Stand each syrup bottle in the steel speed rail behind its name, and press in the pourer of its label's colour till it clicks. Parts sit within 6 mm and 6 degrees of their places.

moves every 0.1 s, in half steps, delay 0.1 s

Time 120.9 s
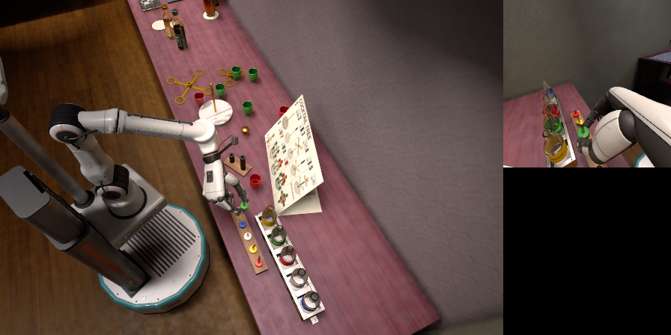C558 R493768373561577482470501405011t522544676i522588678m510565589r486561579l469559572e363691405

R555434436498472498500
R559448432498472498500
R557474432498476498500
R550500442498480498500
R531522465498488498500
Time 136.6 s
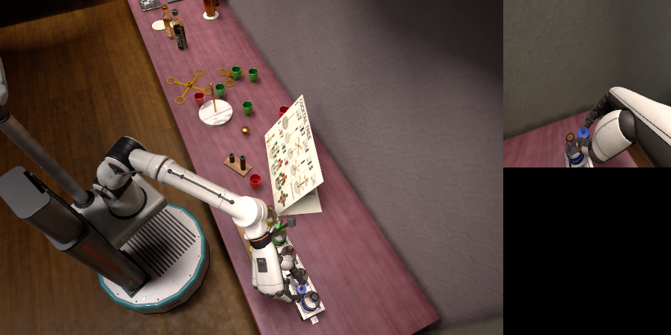C558 R537760299563576485478500403011t523543677i522587678m510564589r486561579l469559572e406705385

R498498504
hold
hold
hold
R514498497
R530500491
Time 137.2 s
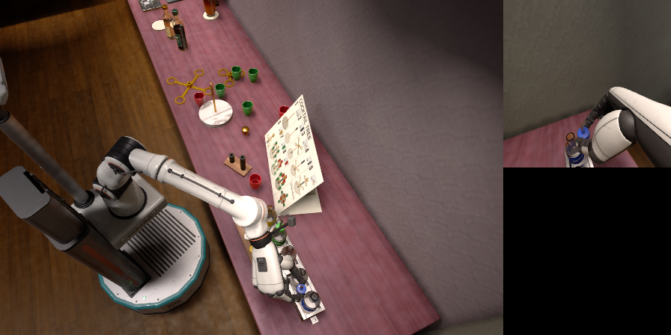C558 R537760299563576485478500403011t523543677i522587678m510564589r486561579l469559572e406705385

R544502488
R544504488
R534508493
R518512495
R506514498
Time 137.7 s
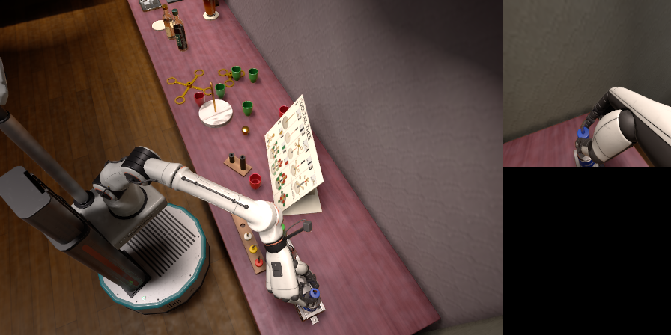C558 R547762296562577486478500403011t523543677i522587678m510564589r486561579l469559572e416713381

R500512500
R498506500
hold
hold
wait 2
R498508502t501519494i502482494m500500501
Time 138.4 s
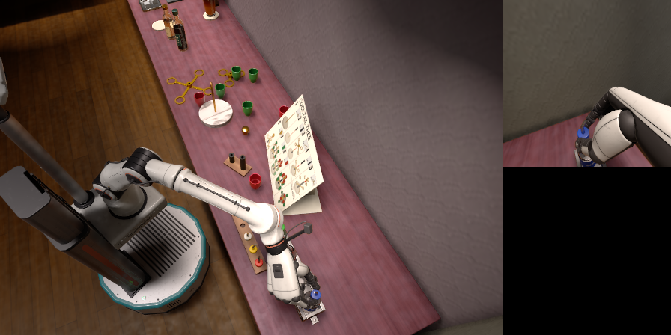C558 R548765296563576485478500403011t523543677i522587678m510564589r486561579l469559572e416714381

R498516502t502529490i504473490l500500501
R500520500t503530490i505471489
R500518500t503530490i505470489
R498520502l501500500
R496526502
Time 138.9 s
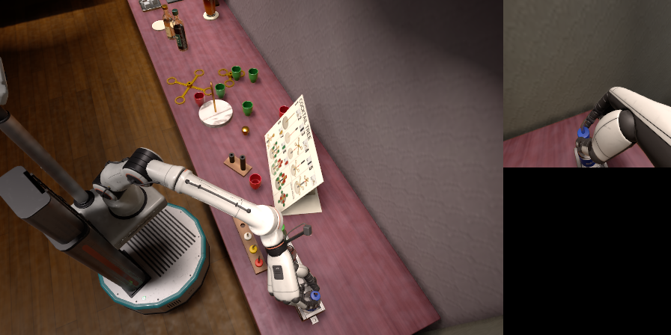C558 R548768296563576485478500403010t523544676i522587678m510564589r486561579l468559573e417714381

R498534502502500502500
R500540500t500530490i505469488m499500500
R500540502
R500538502
R500528502
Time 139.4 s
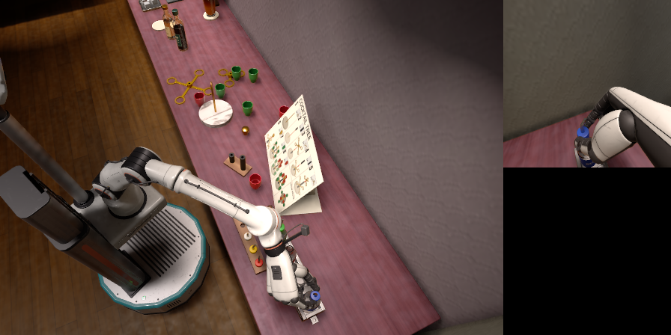C558 R548769296564575485478499402010t526544676i522586678m509564589r486561579l469559572e416714381

R500518502
R500504502
R500492502
R500484502
R500476502
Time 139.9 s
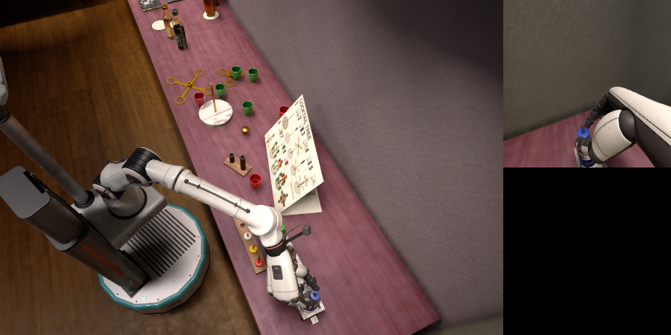C558 R548768296563576486478500403010t523544676i522587678m509564589r486561579l469559572e417714381

R498480502t503530490
R498490502
hold
hold
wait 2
R498508500
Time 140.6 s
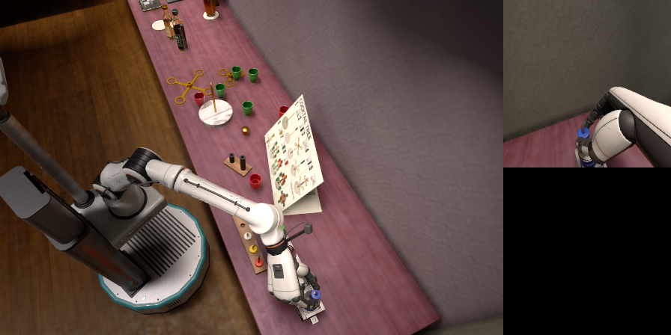C558 R548765296563577486478500403010t523544676i522587678m509564589r486561579l469559572e417714381

R498520502t504530490
R498524502
R498520502
R496526500
R498534500
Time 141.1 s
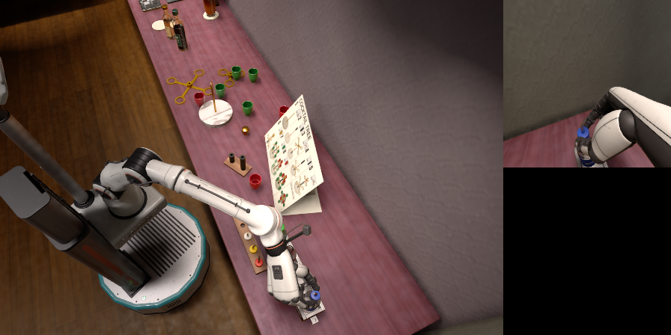C558 R548768296564576485478500402011t525543677i522586678m509564589r486561579l469559572e417714381

R498542500
R500548502t498530490
R500548502
R502544502
R502534502
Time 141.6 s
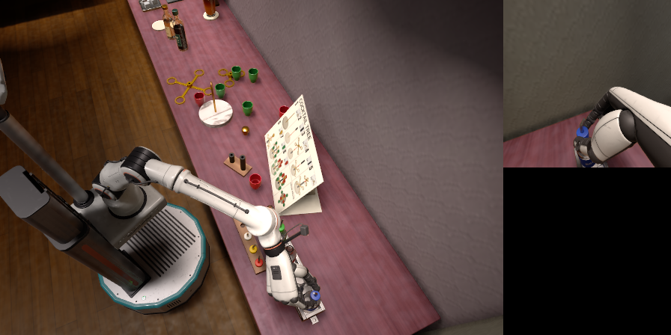C558 R548769296565575485478499402011t528543677i522585678m509564589r486561579l469559572e416714381

R502522502
R500506502
R500492502
R500480502
R500474502
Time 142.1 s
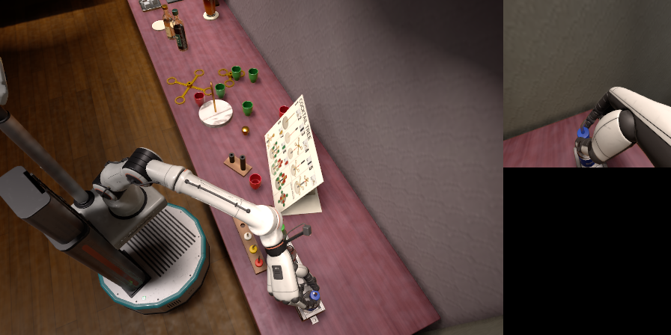C558 R548768296563577486478500403011t523543677i522586678m509564589r486561579l469559572e417714381

R496476502t503530490
hold
hold
hold
Rt505530490
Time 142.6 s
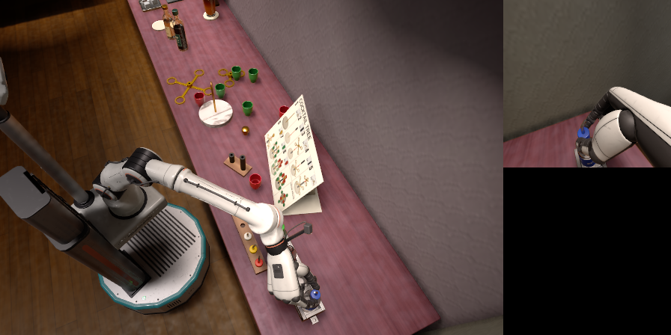C558 R548765296563577486478500403011t522543677i522586678m509564589r486561579l469559572e416714381

hold
R498496500
hold
hold
hold
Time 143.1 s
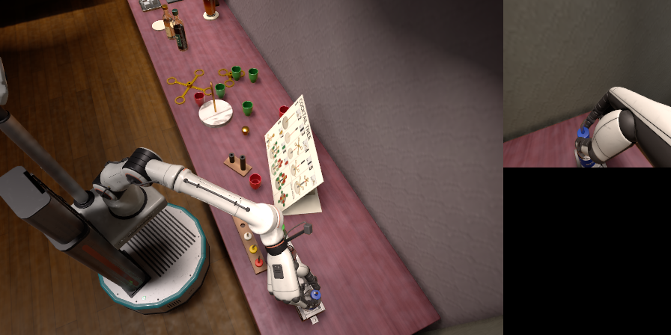C558 R548765296563577486478500403011t524543677i522586678m509564589r486561579l469559572e417714381

R498504500
R498510502
R498512502
R498510502t503523493i504477492
Rt501508498i501492498
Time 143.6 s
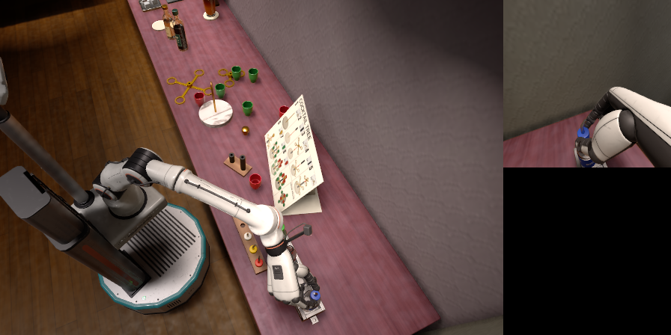C558 R548767296563577486478500402011t524543677i522586678m509564589r486561579l469559572e417714381

Rt500499500i500501500
R498498500t500499500i500501500
Rt500499500i500501500
Rt500498500i499502500
Rt500495499i499506499m500499502r500499502l500499502
